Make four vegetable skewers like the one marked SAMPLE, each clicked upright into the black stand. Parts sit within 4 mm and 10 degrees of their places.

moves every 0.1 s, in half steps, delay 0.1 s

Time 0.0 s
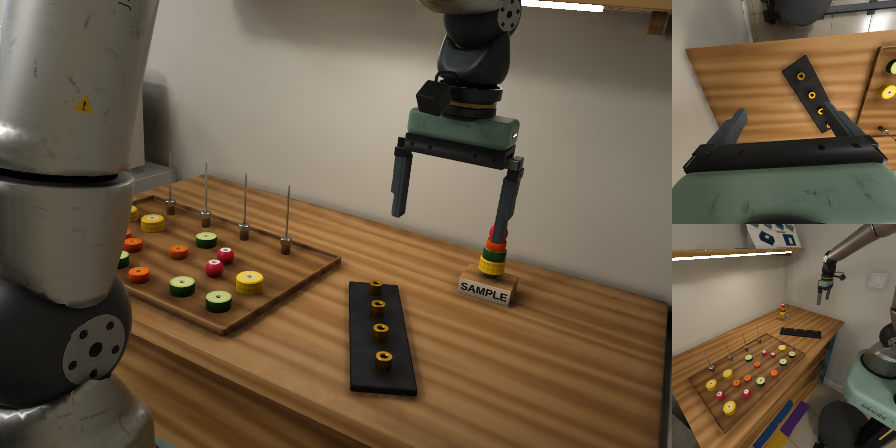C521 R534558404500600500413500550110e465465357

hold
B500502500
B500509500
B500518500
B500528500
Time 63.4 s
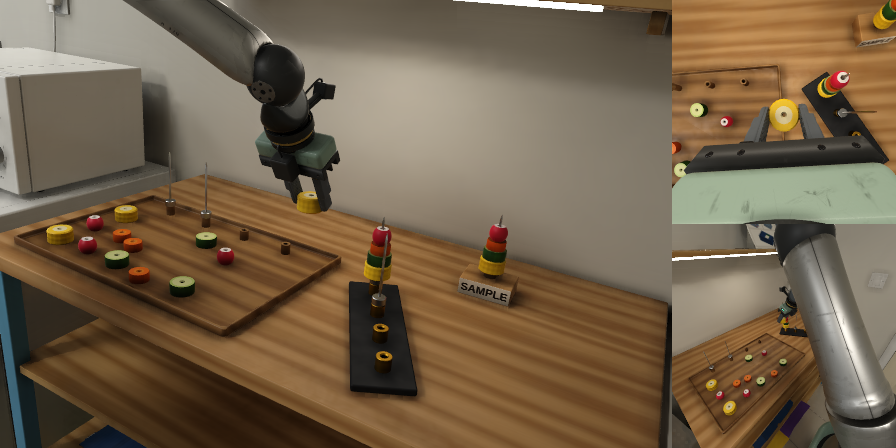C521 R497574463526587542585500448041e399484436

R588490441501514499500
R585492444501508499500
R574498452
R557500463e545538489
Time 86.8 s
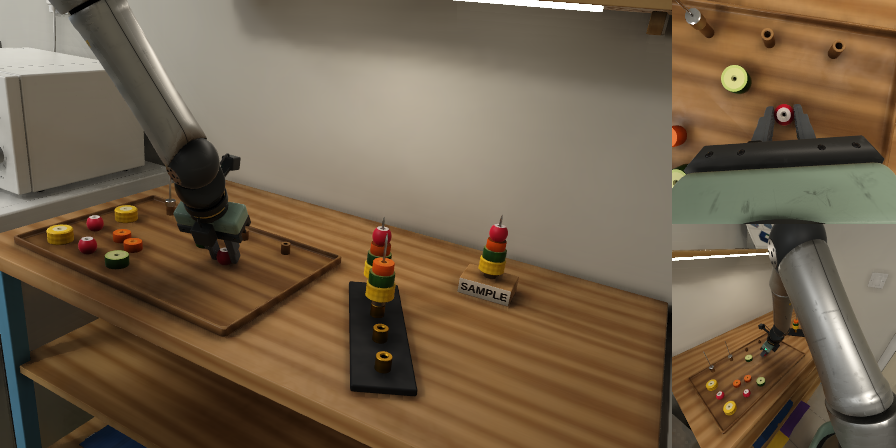C521 R458610484514586548596500472027e399486439

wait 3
R500486500
R501468499
R510448496500502500500
R521434490500504500500
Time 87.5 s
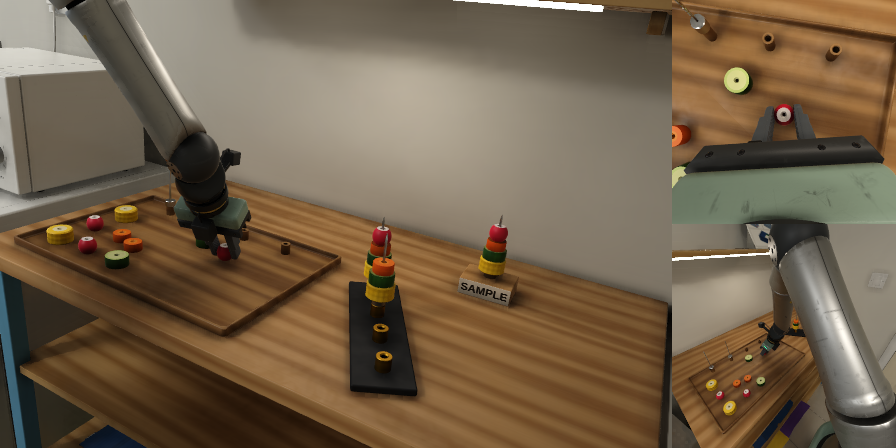C521 R458608484514587548596500472027e397484438

R538426476499508501500
R554424466499512501500
R571432461500514500500
R578444456500516500500
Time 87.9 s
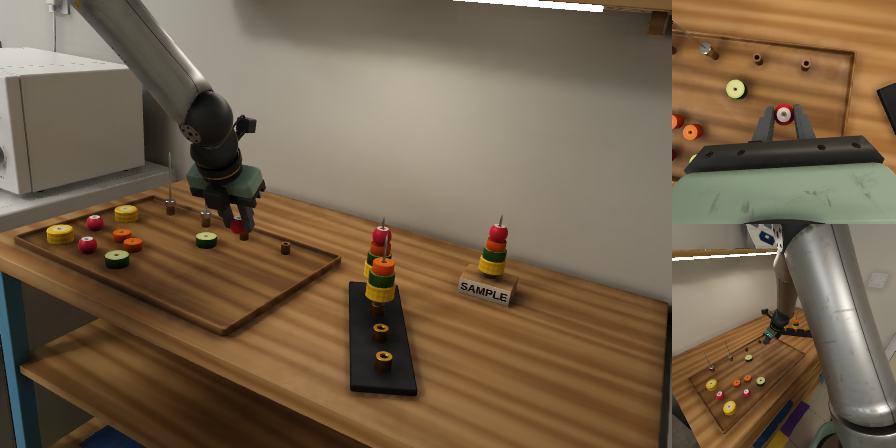C521 R466591479517587547594500467027e392479434

R584454451500516500500
R586462451501516499500
R588468449501518499500
R589470448500518500500
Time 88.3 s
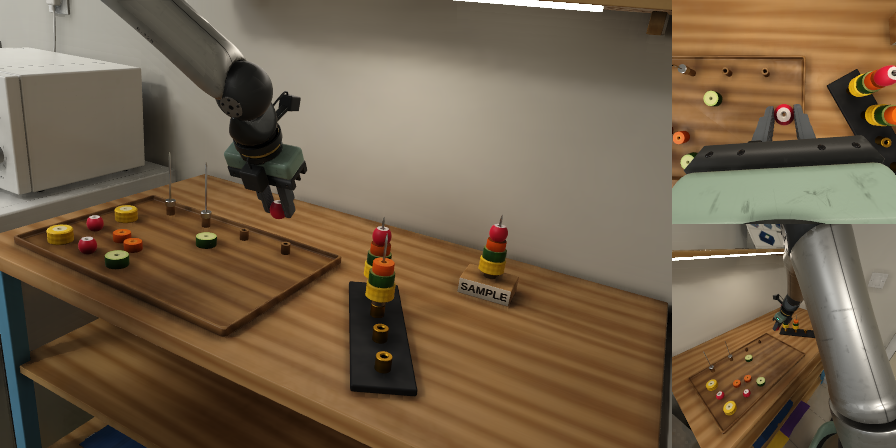C521 R484580468522587545590500455027e396480432

R589472448500516500500
R591476446500514500500
R591482446501512499500
R589488448501512499500
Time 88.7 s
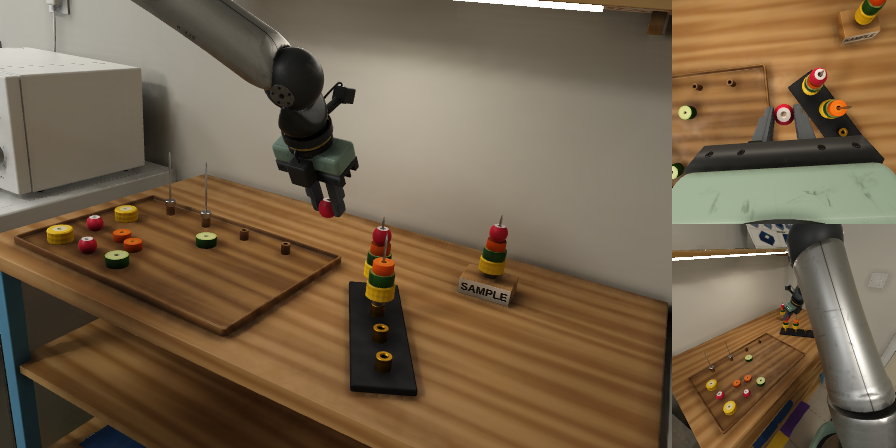C521 R504574457527587542583501445027e405486431

R576494458
R558500468
R537502477
R521500487
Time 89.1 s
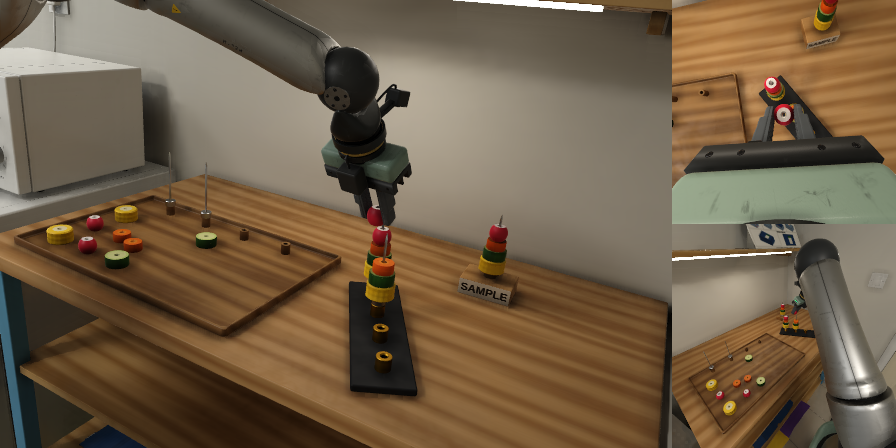C521 R521572447529587540580501441027e417495428

R510500496
hold
hold
hold
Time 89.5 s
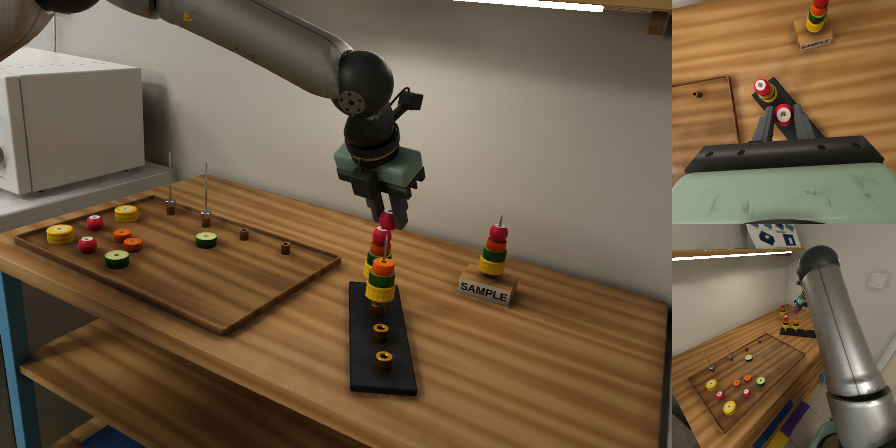C521 R524573445529587541580500441027e420497427

R499506501
R500512500e501506510
R500520500e504510510
R500528500e504510504
R500536500499500499500e507510501
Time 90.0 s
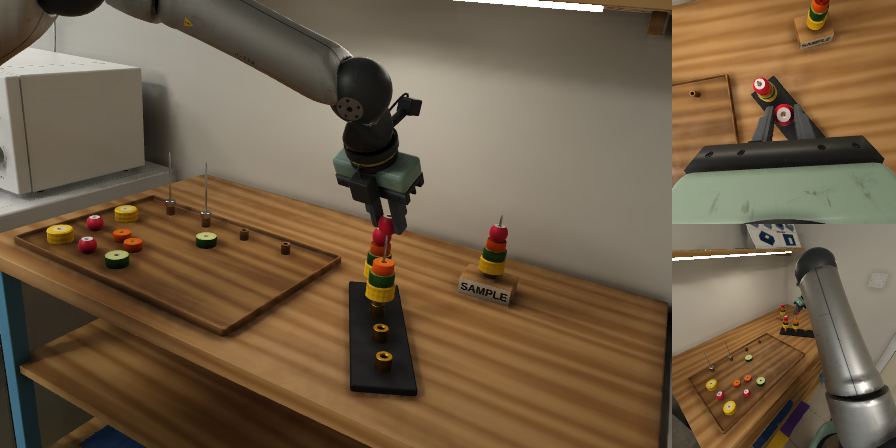C521 R524575445529587541580501441027e420498428

R500542500
R500538500
R500530500
R500520500
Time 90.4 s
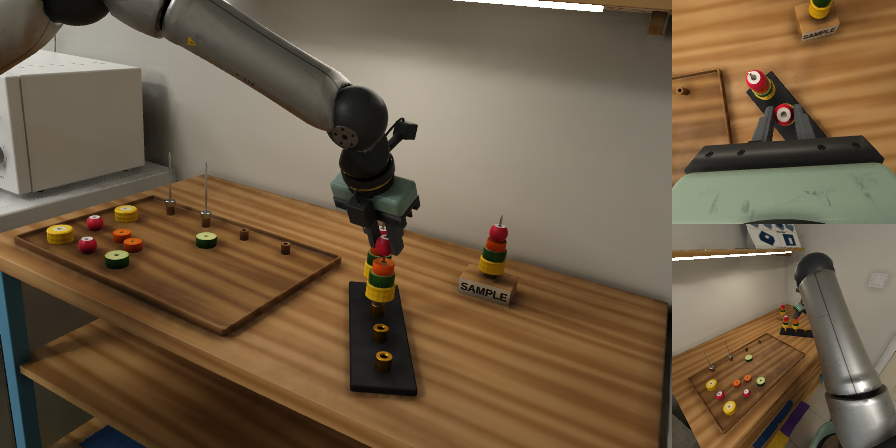C521 R524583445530587540580500441027e422501429

R500510500
R500504500
hold
hold
R500502500500500500518
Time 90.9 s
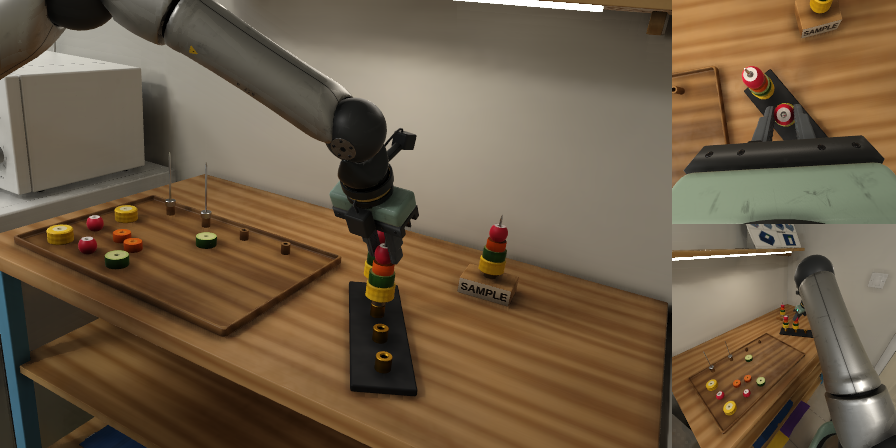C521 R524586445530587540580500441027e422502429

hold
R500500500
hold
R494496494
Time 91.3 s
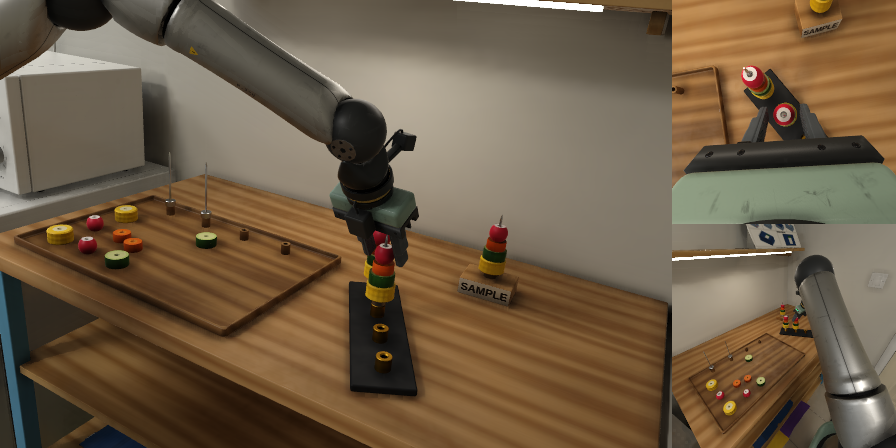C521 R524587445530587540580500441045e422502429

R486492480
R470482467
R453476462
R438476480500498500500
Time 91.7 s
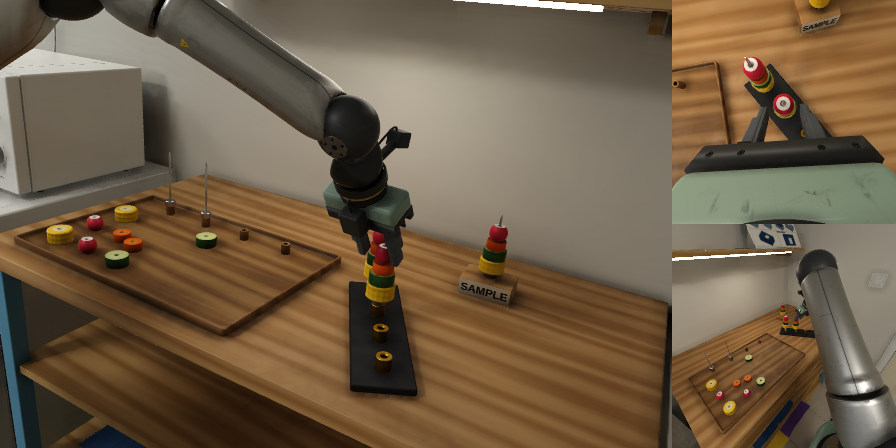C521 R521585442530587540580500441045e420498427

R425484515499492501500
R425492549499488501500
R432498571500484500500
R438502579501482501500
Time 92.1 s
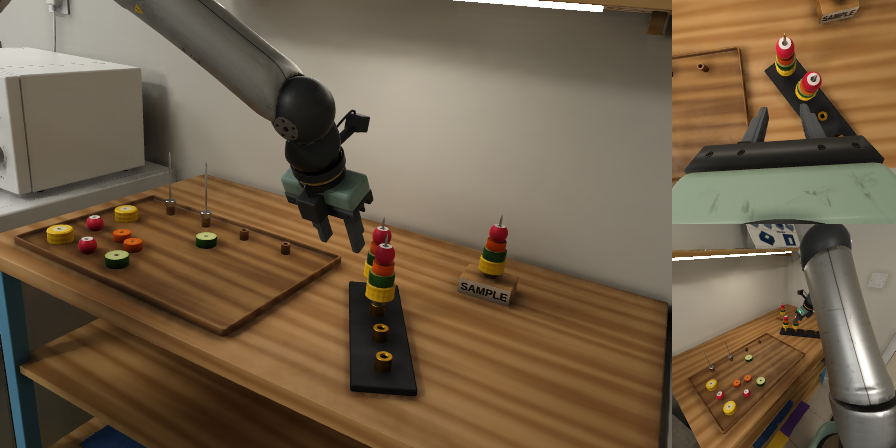C521 R507581442529587541583499444045e409487426

R442504581500482503500
R442504581499482501500
R438504579500480500500
R436504575500478500500
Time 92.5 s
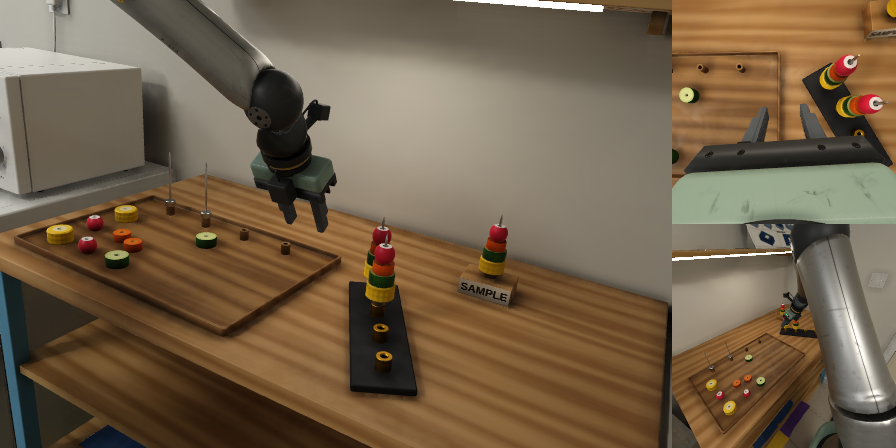C521 R492582461522587545590500457045e402483430

R433504575500478500500
R432502573500478500500
R426504568500478500500
R425504564501478501488
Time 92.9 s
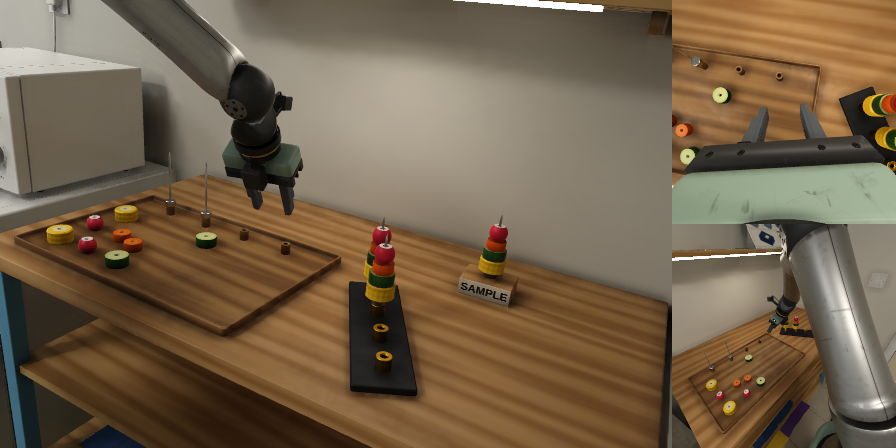C521 R477582478514587548596499472045e395481433

R424504562501480501500
R422506561500480500500
R422508564500480500500e469494520
R426514565499482501500e475500525
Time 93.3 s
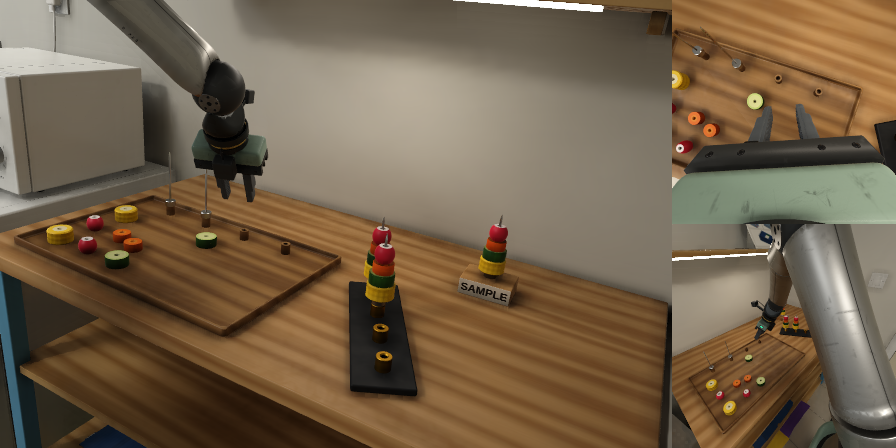C521 R460583492506586550599500488033e389478435

R432522568499484501500
R442526566500490500500
R455528565
R470528558500498500500
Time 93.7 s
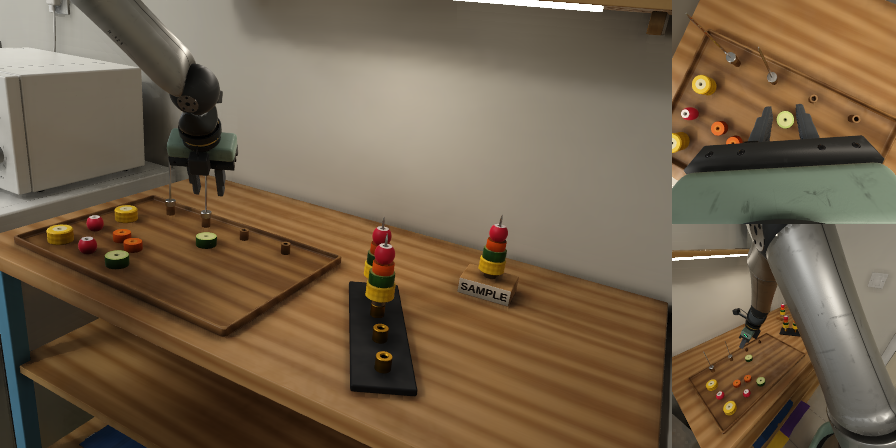C521 R445588507500587550600500499033e385479441

R484524544
R494516528
R500510517
R500506508
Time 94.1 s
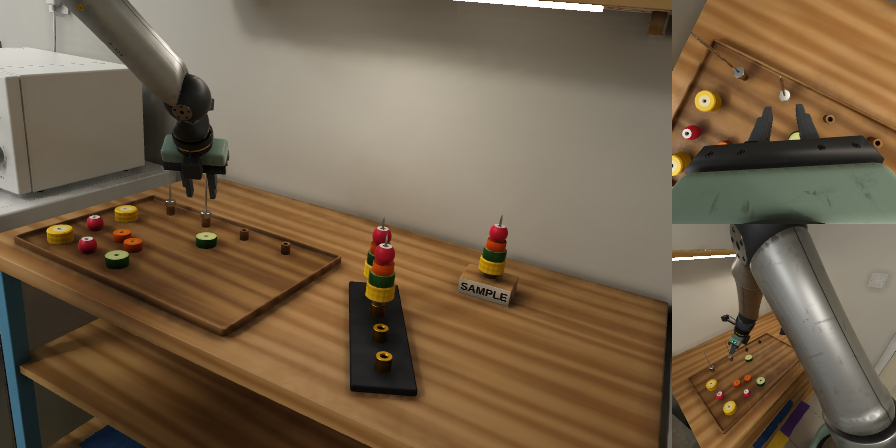C521 R440593517500587549600500500033e385483447

R499502504
hold
hold
R500502500
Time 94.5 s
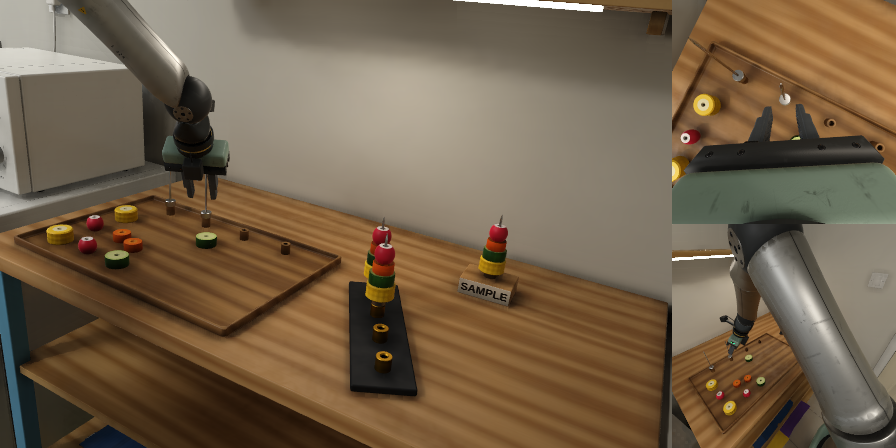C521 R440594518500587550600500500033e385484448

hold
hold
hold
R501508510
R501516521
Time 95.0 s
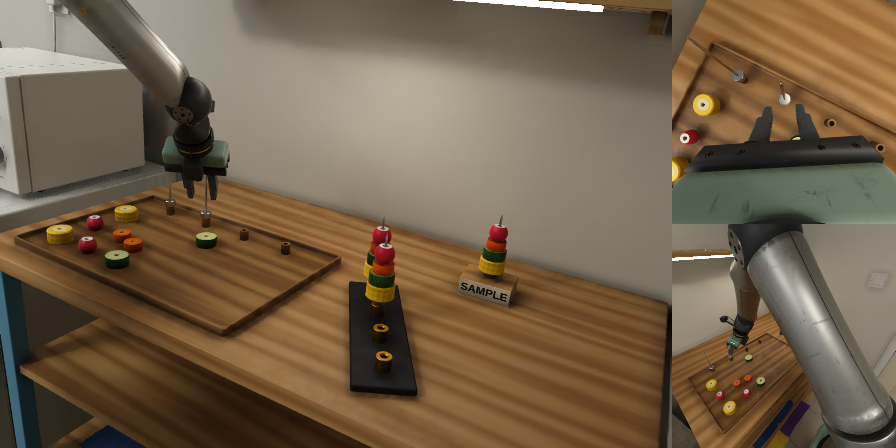C521 R440594518500587550600500500033e385484448

R499520527
R500520525
R500524520
R499526516
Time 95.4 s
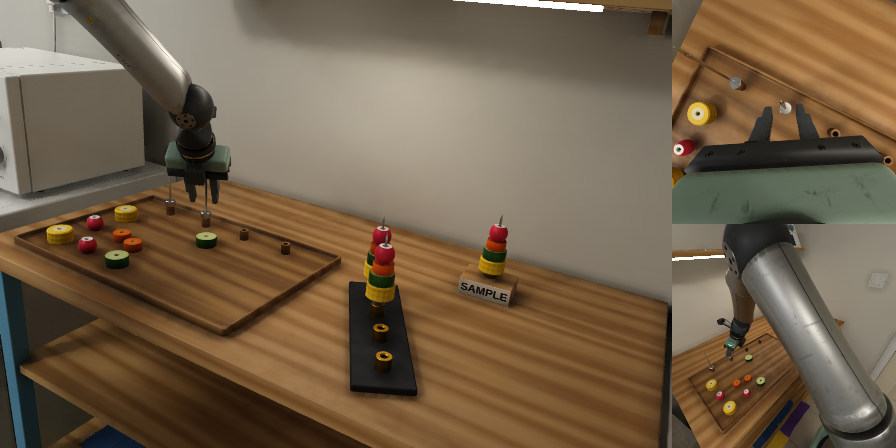C521 R440598523500587550600500500033e387488452

R500520508
R500512503500500500467
R500506500
R500502500
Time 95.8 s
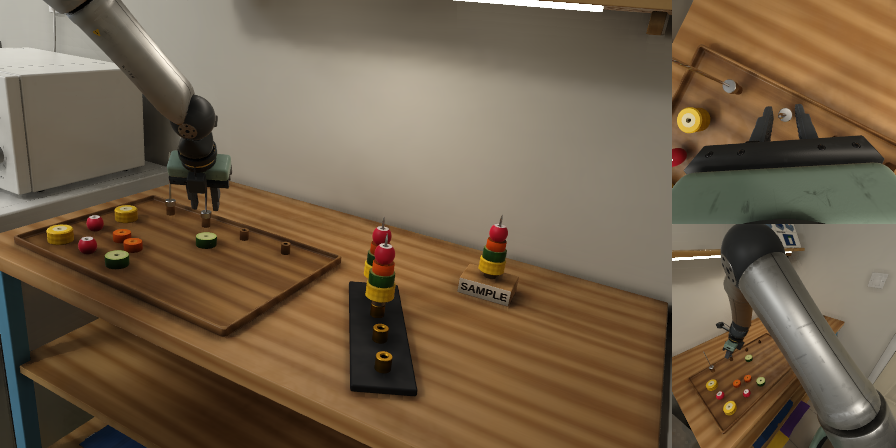C521 R440602525500587549600500500031e388490454

hold
hold
R500488500
R500474500
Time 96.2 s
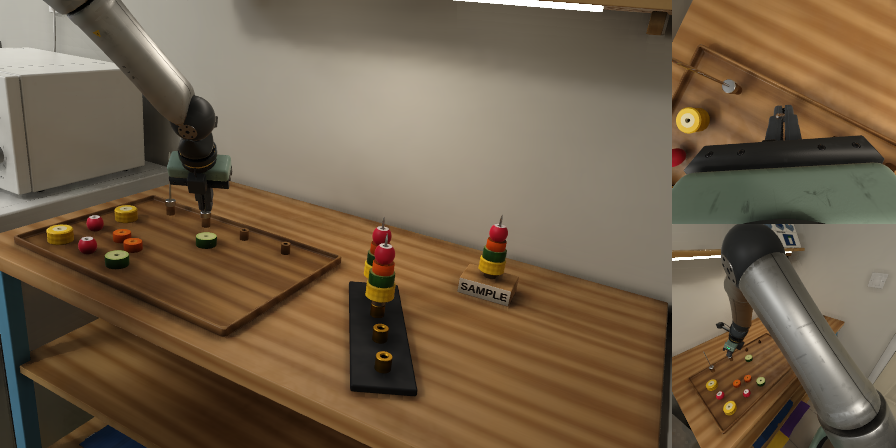C521 R440602525500587550600500500003e388490454

R500458500
R500448497
R511440486
R523440472
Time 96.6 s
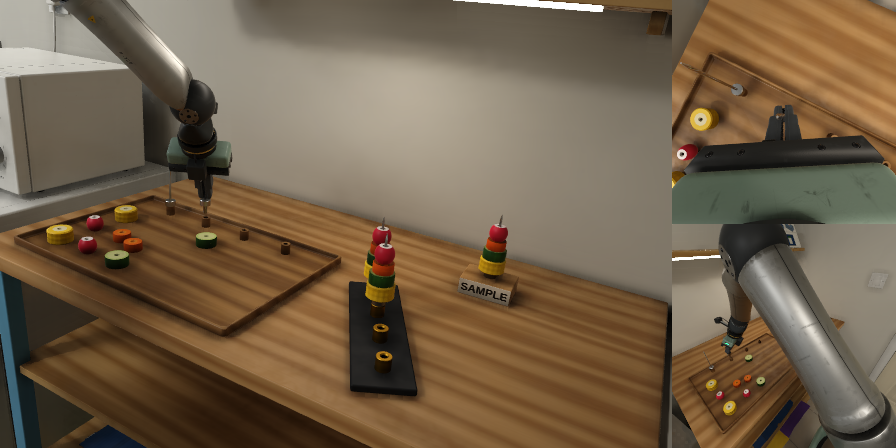C521 R440594525500587550600500500003e385487452

R540450449501506501500
R552464428501512501500
R561480417500516500500
R561492417500518500500
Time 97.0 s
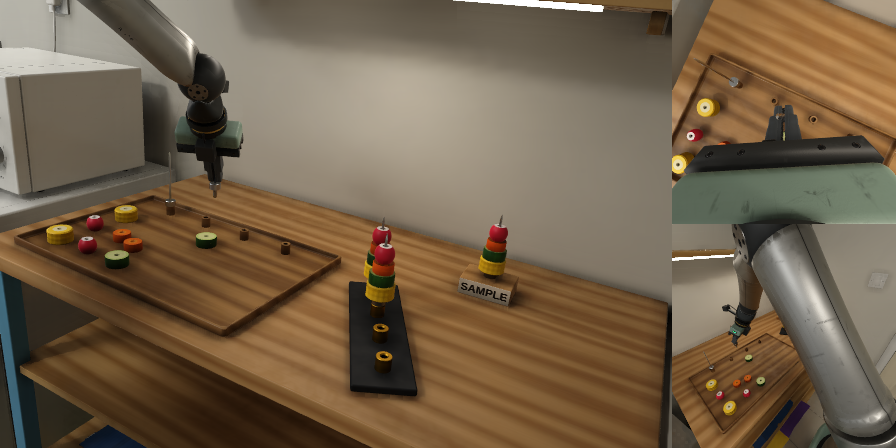C521 R448583514502586550600500496003e385481444

R564498417500518500500
R564498414500520500500
R562498415499522499500
R562498415499522499500
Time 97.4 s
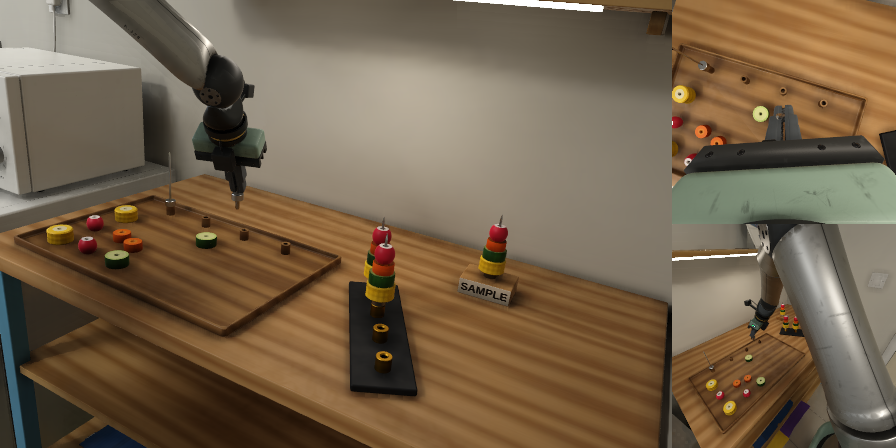C521 R462582495509586550598500481003e389479438

R562500415500522500500
R564500414500524500500
R564498414500524500500
R564498417500522500500
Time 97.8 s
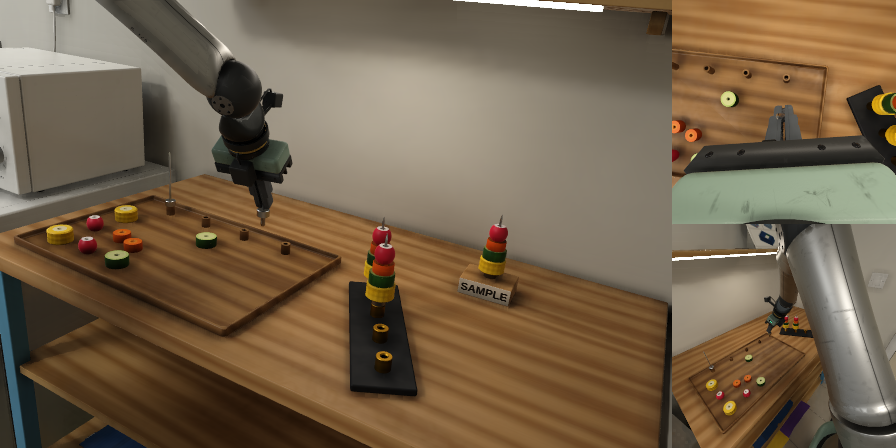C521 R475582479517587547594500467003e393479433

R562498415500522500500
R562496415499522499500
R562498415499522499500
R564500417500520500500
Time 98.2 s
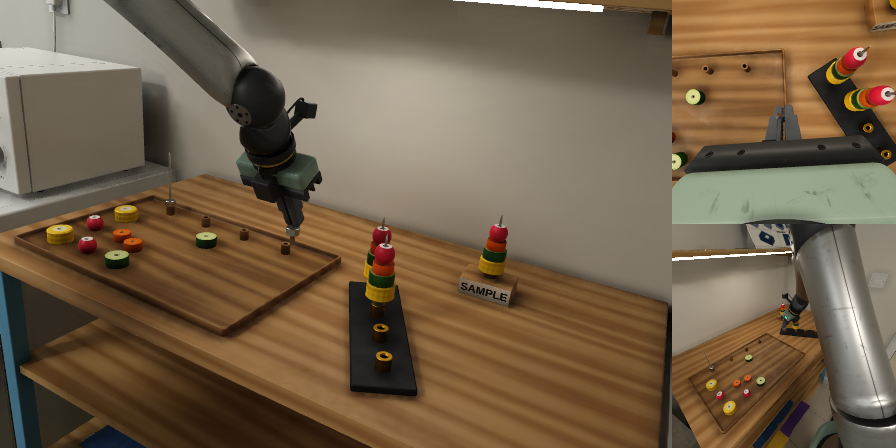C521 R490581457526587543586500449003e399481429

R562498415500520500500e537522489
R562498415500518500500e538524487
R561502417500514500500e544526482
R561508417500512500500
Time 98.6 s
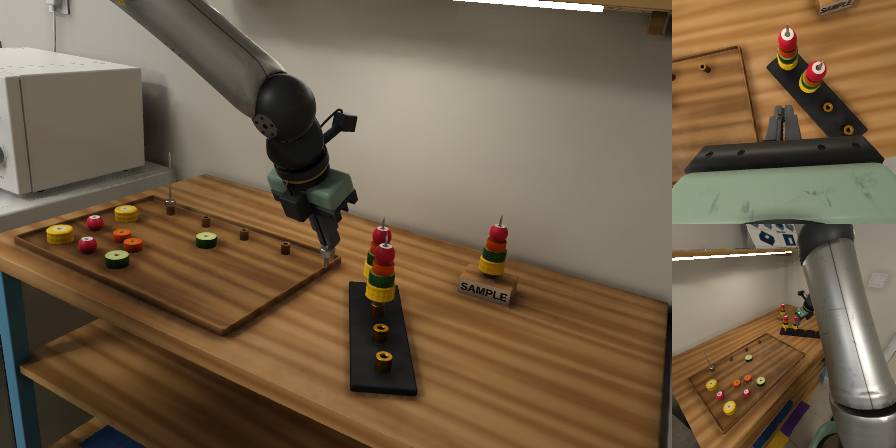C521 R504581439531587539578500437003e407486426

R551522429
R540536446
R526540466
R511536486
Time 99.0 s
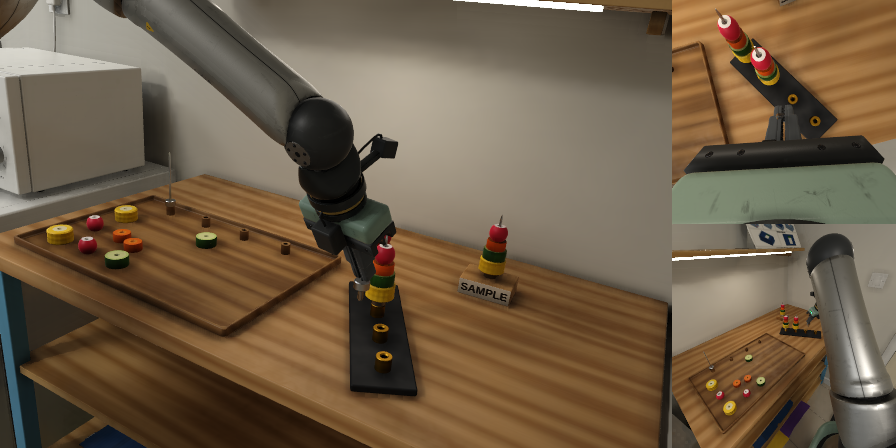C521 R516586423533587537574500433003e418493421

R503524497500500497500
R500516497
hold
R499504501
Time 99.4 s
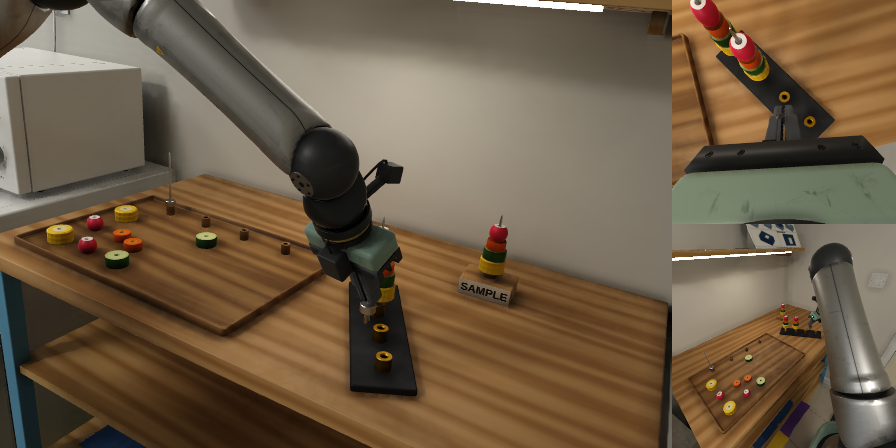C521 R517592421534586537574500433003e421496420

hold
hold
hold
R513502513
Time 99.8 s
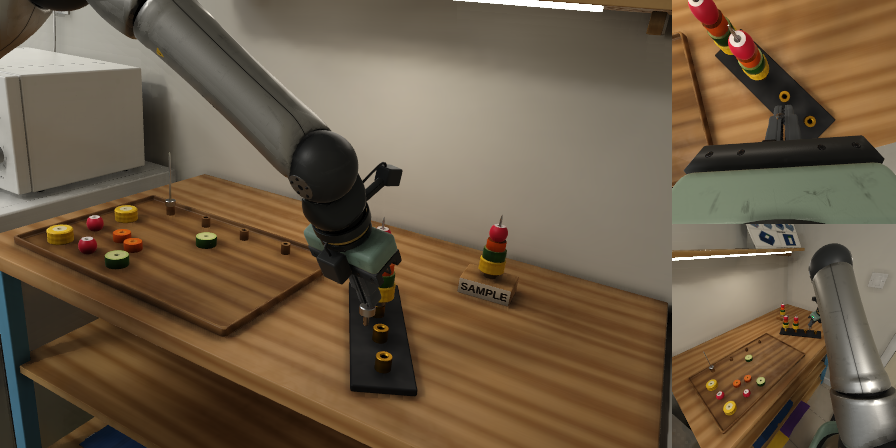C521 R517592421534586537574500433003e421496420

R524506527
R527510533
R523510525
R516512516
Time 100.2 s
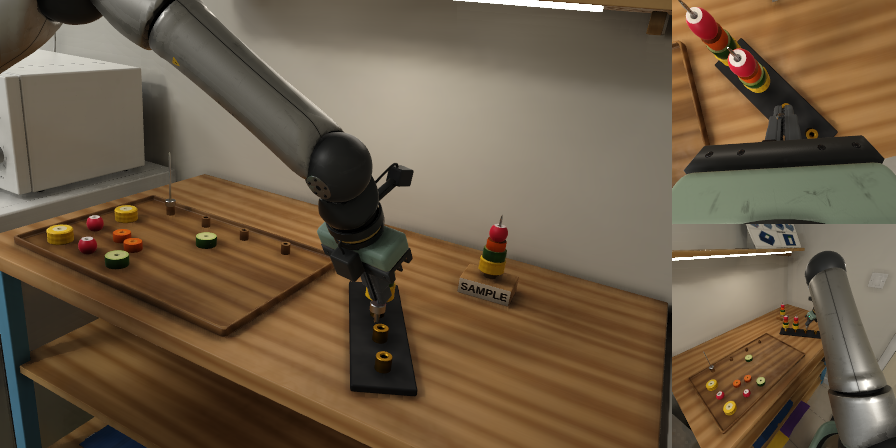C521 R522594426534587537574500433003e424500422

R508516508
R503518503
R500520500
R500522497
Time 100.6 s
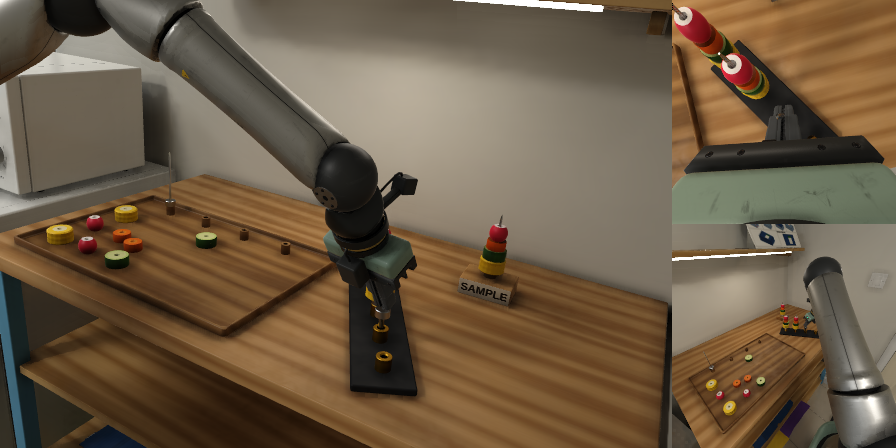C521 R523597428534586537574500433003e426503423

R499526501
R501522501
R501518504501500501500
R501522504
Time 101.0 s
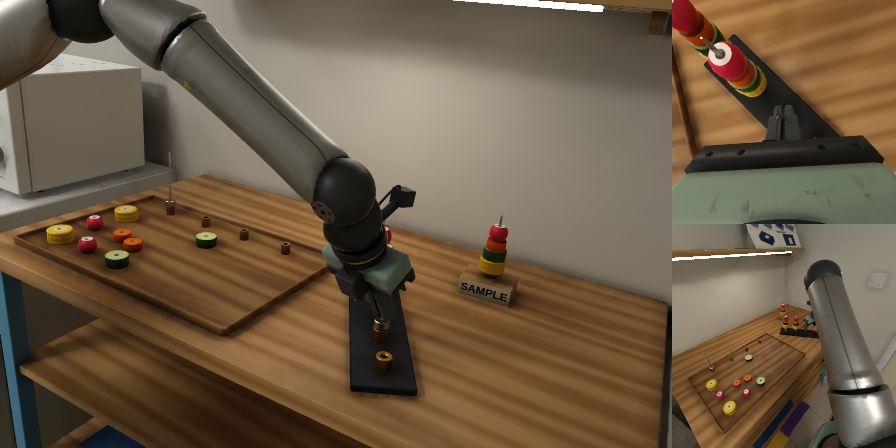C521 R523601428534586537574500433003e427505422

R503526506
hold
hold
R500510503
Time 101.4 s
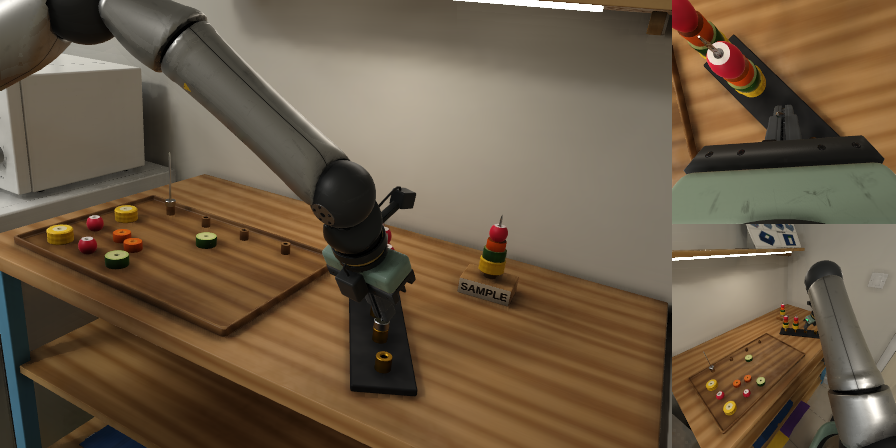C521 R524601428534586538574500433003e428505422

R500498500
R500494500
hold
R500494500
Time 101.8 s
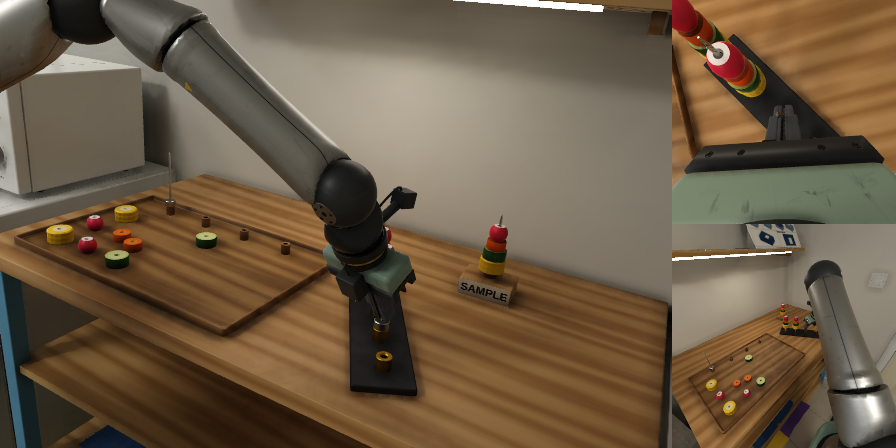C521 R524601428534586537574500433003e427505422

hold
R500494500499500501540
R500494500499500501540
R499496499500500500540
R499504499500500500522
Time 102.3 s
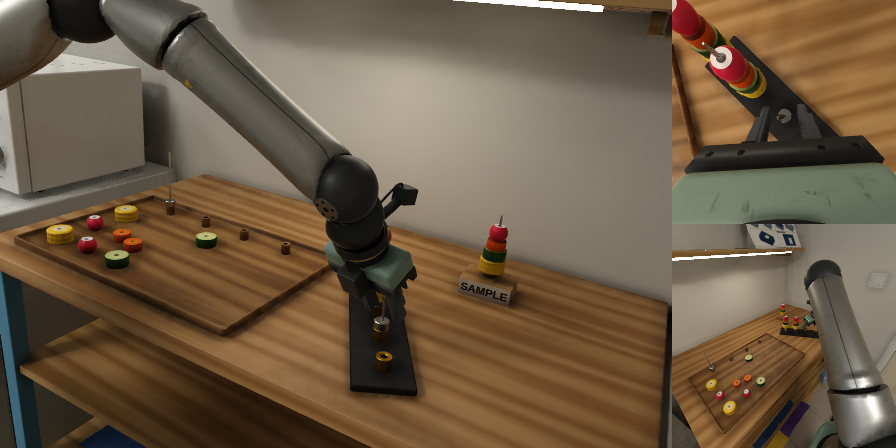C521 R524600428534587537574500433043e427505422

hold
hold
R496500499
R486494491
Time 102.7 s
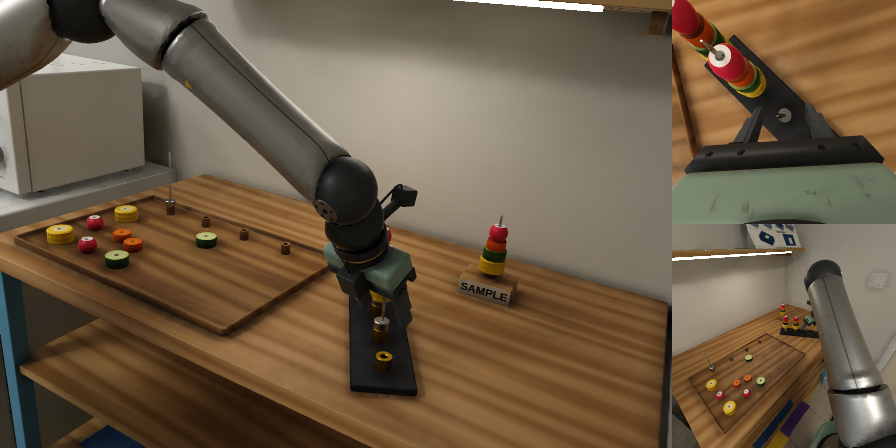C521 R523601428534586537574500433060e427505422

R472488486
R451484490
R431484504500498500500
R418484528500492500500e448448513
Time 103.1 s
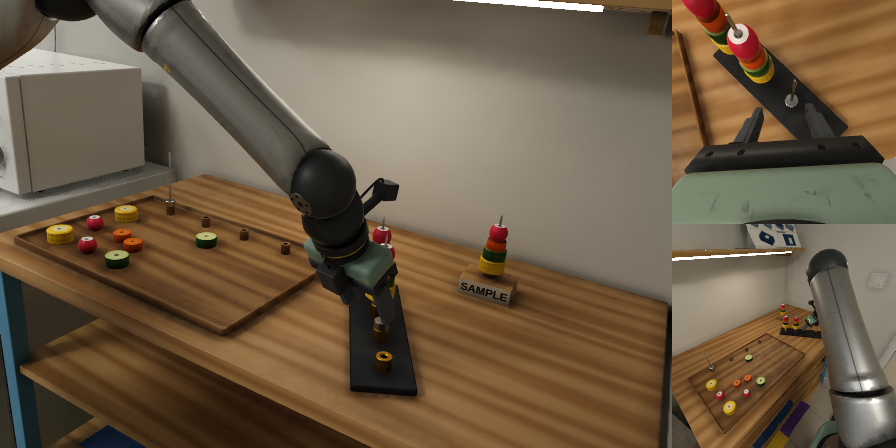C521 R515598426534586537574500433060e423499421

R412488545499488501500
R412494556499484501500
R412494559499480501500
R412494559501478501500
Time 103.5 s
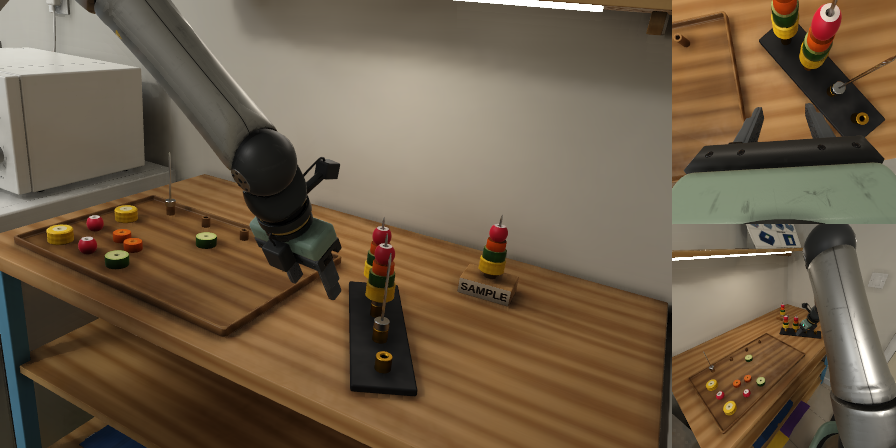C521 R498596434531586540579499439060e411488424

R412494562501478501500
R414494561499476501500
R412494562499476501500
R415494562501476501500
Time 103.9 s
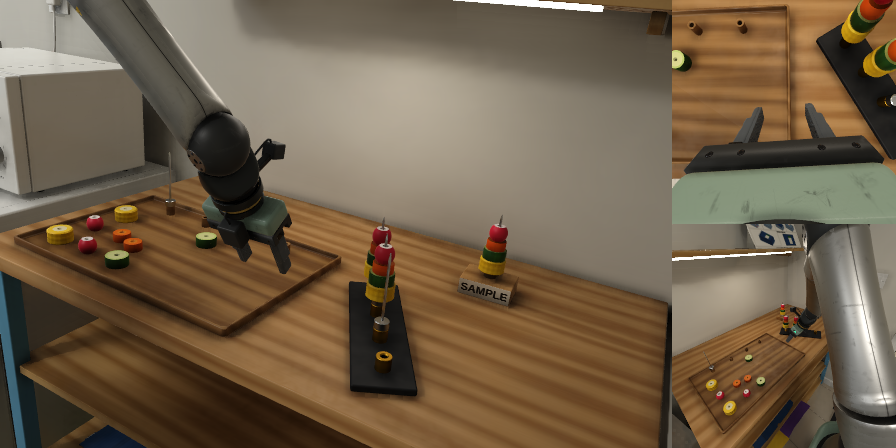C521 R476594450522587545590500456060e400480424

R416494564501474501500
R418494568500474500500
R419494569500474500500
R419494569499474501500
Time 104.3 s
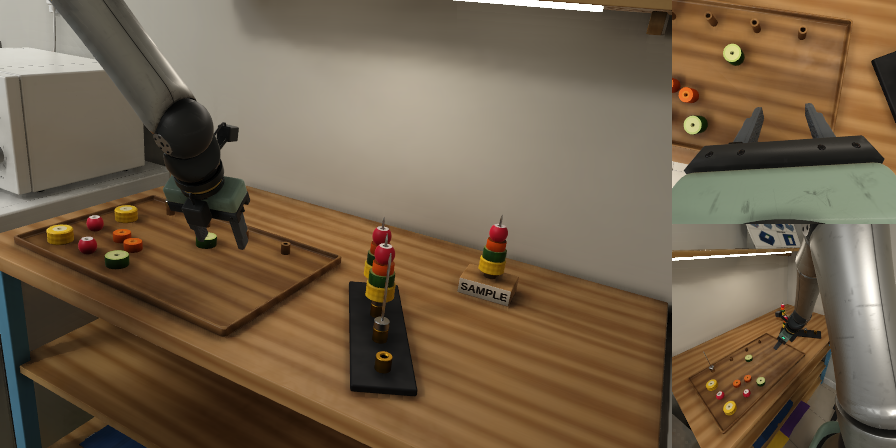C521 R458593464513586548597500474060e391475425

R424494571499474501500
R425494572501474501500
R425494575501474501500
R428494578500476500500
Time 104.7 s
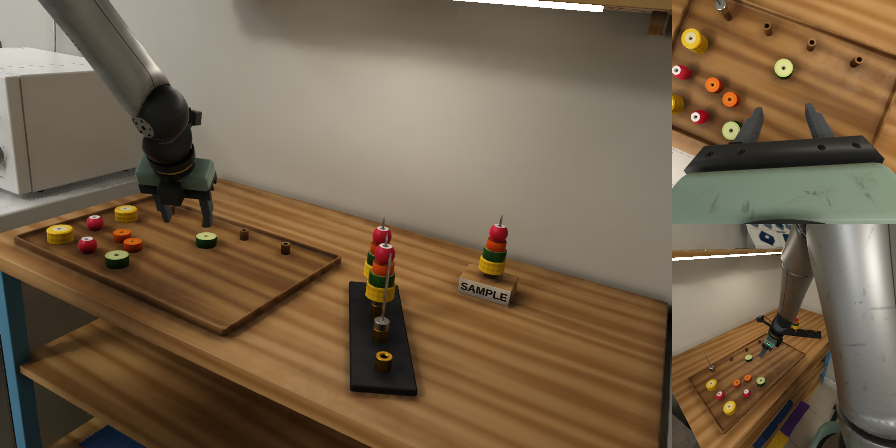C521 R441591480503587550600500494060e384473427

R428494578500476500500
R429494579500478500500
R431494580500478500500
R431494580501480501500
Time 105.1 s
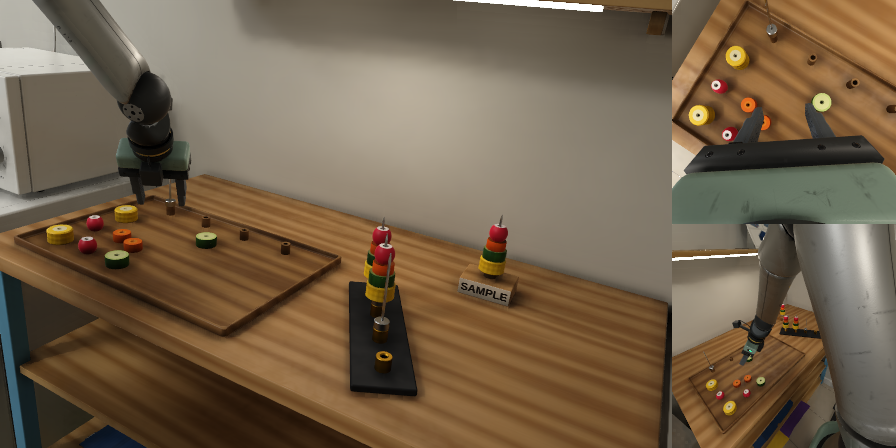C521 R425590498495587549599500511060e379473431

R432494579501482501500
R431496578500486500500
R432502576500490500500
R439516566
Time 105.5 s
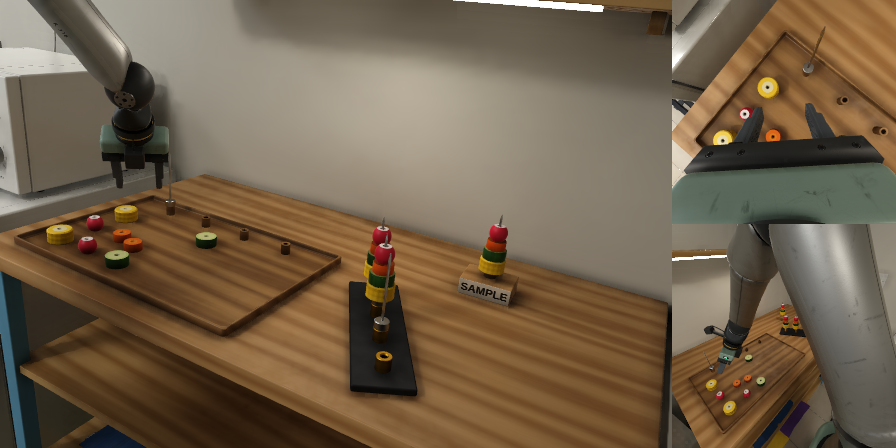C521 R409589515488587548597500524060e375474437

R450532555
R467538535
R483540517
R494530506
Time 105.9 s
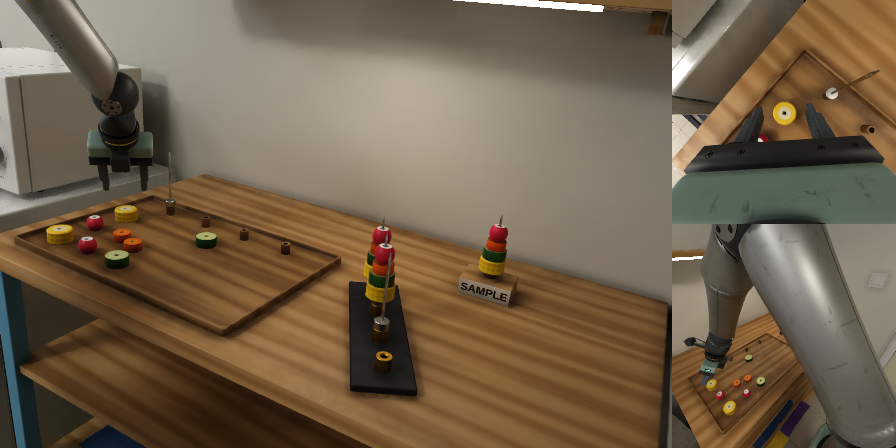C521 R400596525487587548597500525060e374478445

R499518501
R501508499
hold
hold
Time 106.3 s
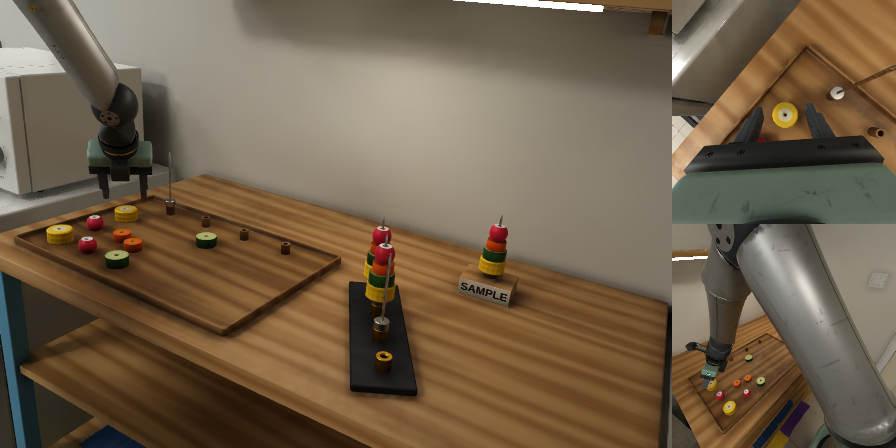C521 R400600526487587548597500525060e376480447

hold
R500520500
R501538499
R503542500
R501536499
